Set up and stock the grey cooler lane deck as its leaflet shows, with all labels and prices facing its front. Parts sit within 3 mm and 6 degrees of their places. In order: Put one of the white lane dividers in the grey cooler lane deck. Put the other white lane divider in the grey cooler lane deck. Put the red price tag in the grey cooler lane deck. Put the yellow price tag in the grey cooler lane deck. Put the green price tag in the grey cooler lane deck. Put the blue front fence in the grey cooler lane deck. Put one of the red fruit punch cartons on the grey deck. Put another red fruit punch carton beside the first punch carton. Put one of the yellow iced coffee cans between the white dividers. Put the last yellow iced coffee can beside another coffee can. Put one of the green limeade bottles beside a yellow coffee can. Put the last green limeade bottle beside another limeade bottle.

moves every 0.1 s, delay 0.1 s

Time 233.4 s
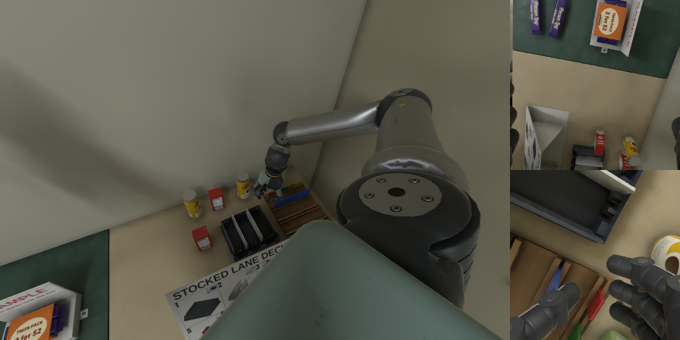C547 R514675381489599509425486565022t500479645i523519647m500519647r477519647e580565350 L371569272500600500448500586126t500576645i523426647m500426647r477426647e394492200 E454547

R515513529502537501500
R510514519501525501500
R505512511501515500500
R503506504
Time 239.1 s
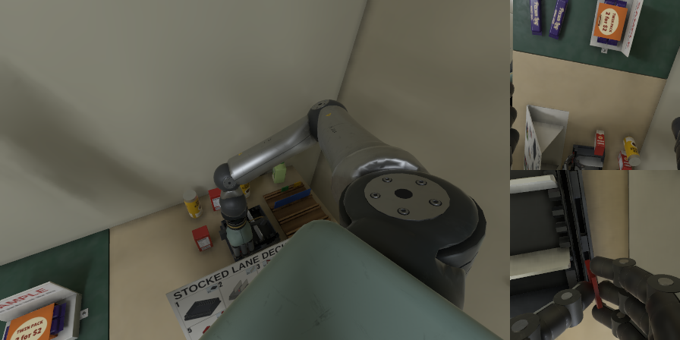C547 R489681324506598483537482409000t500491645i523505646m500509647r477503647e545576359 L371569272500600500448500586126t500576645i523426647m500426647r477426647e394491200 E454547

R501513500
R500511499
R500508499
hold
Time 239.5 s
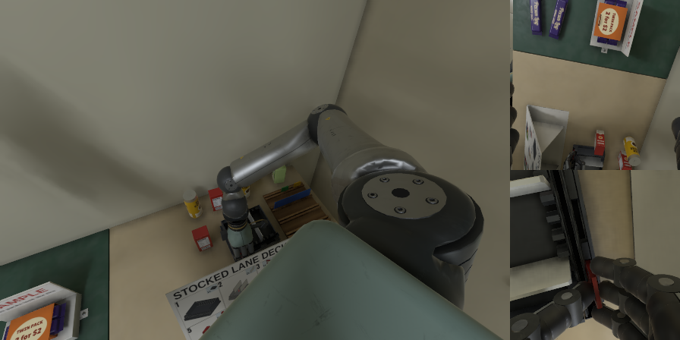C547 R489685324506598481535480408000t500491644i523506646m500509647r477503646e545578358 L371569272500600500448500586126t500576645i523426647m500426647r477426647e394491200 E454547

hold
hold
R500502500t500507497i500498499m500492497
Rt500502499i500499500m500497499r500499500
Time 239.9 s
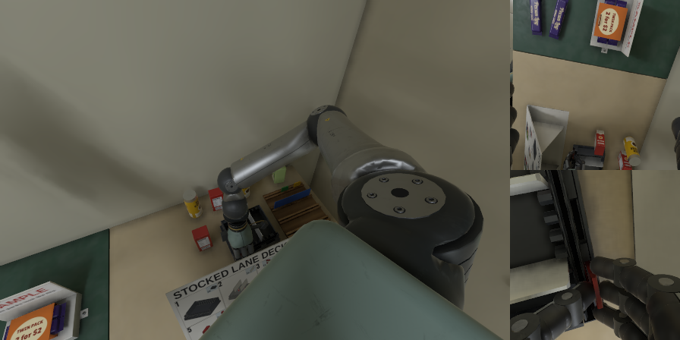C547 R489686324506598481535480408000t500492644i523506646m500509647r477505647e545578358 L371569272500600500448500586126t500576645i523426647m500426647r477426647e394492200 E454547

Rt500499500i500501500m500501500r500501500
hold
R500501500t500499500i500501500m500501500r500501500
Rt500499500i500501500r500501500
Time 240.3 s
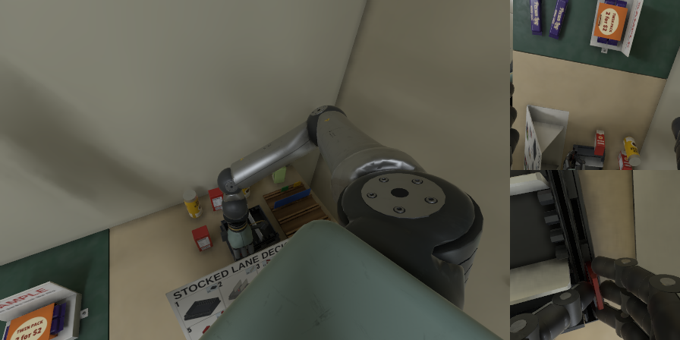C547 R489687324506598481535480408003t500490645i523507646m500511647r477507647e545579358 L371569272500600500448500586126t500576645i523426647m500426647r477426647e394492200 E454547

Rt500497500i500503500m500503500r500503500
Rt500492500i500508500m500507499r500509499
Rt500489500i500511500m500509499r500514499
Rm500506500r500511500
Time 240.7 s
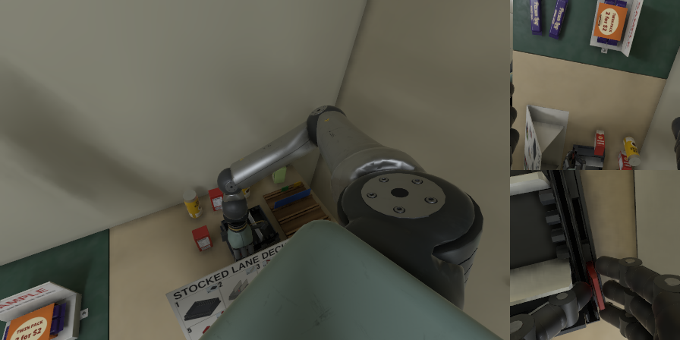C547 R489687324506598481535480408013t500485644i523513646m500517646r477514646e545579358 L371569272500600500448500586126t500576645i523426647m500426647r477426647e394491200 E454547

Rt500492500m500502500r500506500
Rt500494501r500501500
Rt500494501
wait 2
Rt500498501i500501500
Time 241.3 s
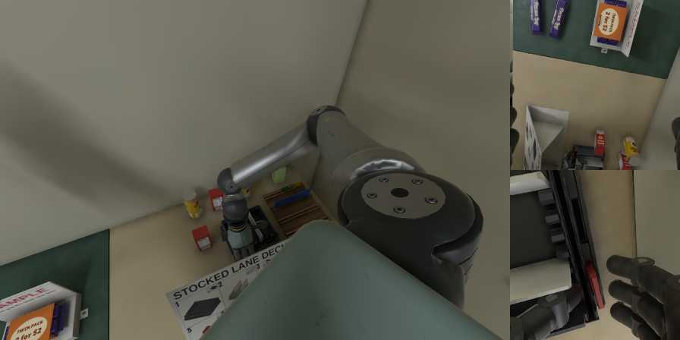C547 R489686324506598482535481408022t500479644i523519646m500519646r477520646e544579358 L371569272500600500448500586126t500576645i523426647m500426647r477426647e394492200 E454547

Rt500502500i500499500m500498500r500498500
Rt500506498i500497499m500496499r500497499
Rt500509498i500495499m500495499r500495499
R501495499t500508498i500495499m500496499
R501485499t500497502i500502501m500502501r500501501
R500472499500501500500r500503501
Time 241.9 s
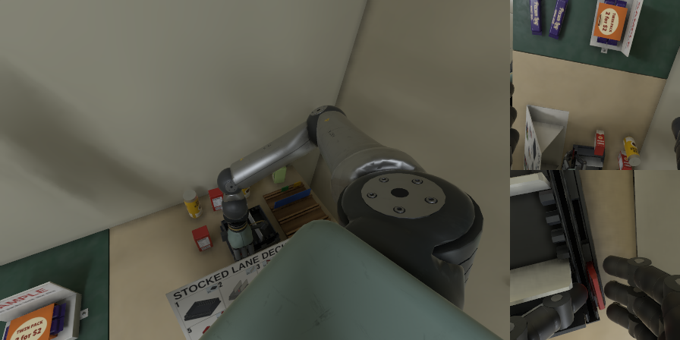C547 R489685324506598481534481408010t500487642i523515645m500515646r477515645e545577358 L371569272500600500448500586126t500576645i523426647m500426647r477426647e394491200 E454547

R500460499
R507458509500510500500m500502500
R519466523500526500500e539477498
R529481535500540499500e553480492
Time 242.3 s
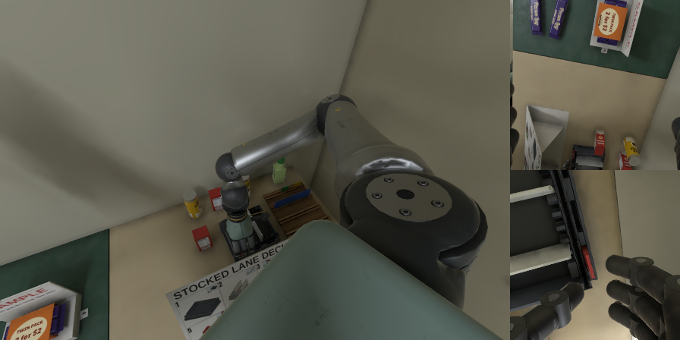C547 R490671326504598482528481406019t500481645i523518646m500518647r477518646e551571359 L371569272500600500448500586126t500576645i523426647m500426647r477426647e394491200 E454547

R534496543500547500500t500499500e555484486
R537504546501551500500
R536506546501552499500
R536507545501551499500
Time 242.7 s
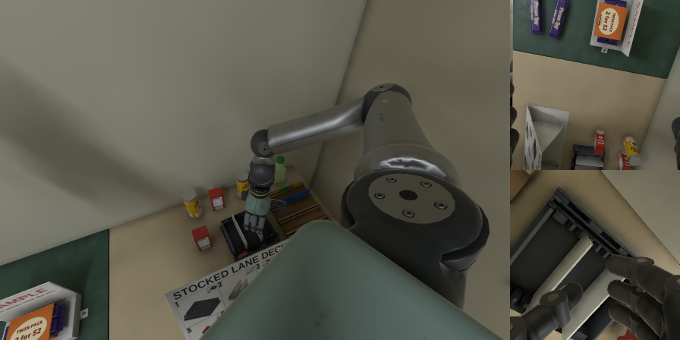C547 R505667346491598484453482414020t500480645i523518646m500518646r477518646e579562351 L371569272500600500448500586126t500576645i523426647m500426647r477426647e394491200 E454547

R535507545501551500500
R535506545501552500500
R535506545501552499500
R535506545500551499500
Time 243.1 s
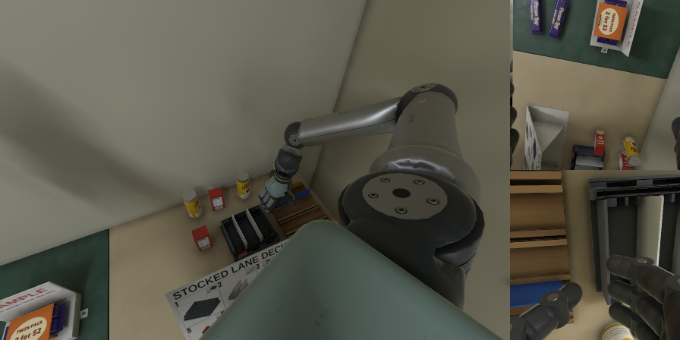C547 R520671367483598495405482473020t500480645i523518646m500518646r477518646e590559344 L370569272500600500448500586126t500576645i523426647m500426647r477426647e394492200 E454547

R535506544500551499500
R534506544501552499500
R533506544501552499500
R532507542501548500500
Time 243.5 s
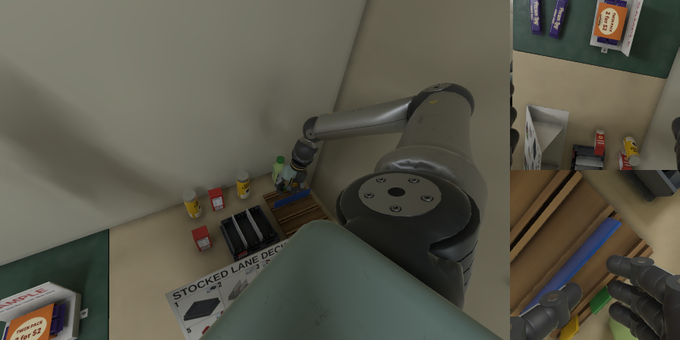C547 R536674388486599508414484549020t500480645i523518646m500518646r477518646e591558343 L370569272500600500448500586126t500576645i523426647m500426647r477426647e394492200 E454547

R529509537501544500500
R522512528500534500500
R512514516500520500500
R505511506501508499500
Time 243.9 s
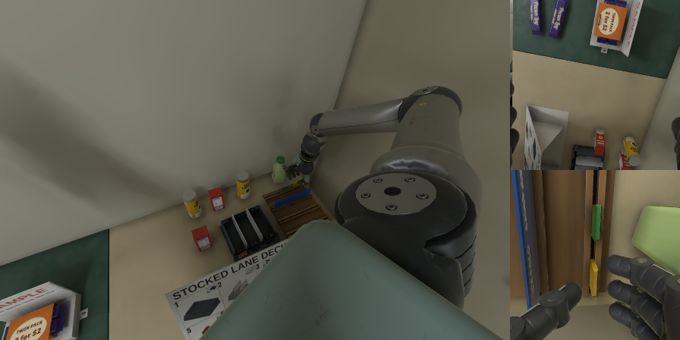C547 R547679403492599513456485588020t500480645i523518646m500518646r477518646e587562346 L370569272500600500448500586126t500576645i523426647m500426647r477426647e394492200 E454547

Re494500504
hold
R500498498
R501500498500500500500
